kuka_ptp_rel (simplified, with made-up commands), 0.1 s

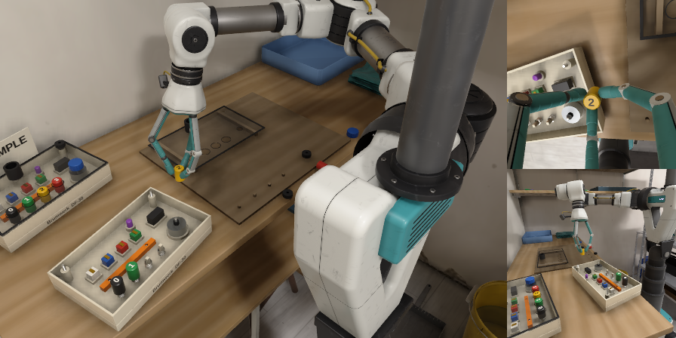R joints 96 38 -87 103 -82 82 11, 483 -20 117, 1 21 -98, -58 -79 -18, 18, tips 0 -14 199, 15 8 199, -13 8 199. Torso joints 319. Base. Camera -127 376 711, 54 -55 -64, -71 -70 0

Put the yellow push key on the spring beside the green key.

PTP_REL {A1 0.29, A2 -2.48, A3 -0.49, A4 0.22, A5 0.28, A6 -0.95, A7 0.44}
GRIP(2.6)
SET_torso({t1 -1.0})
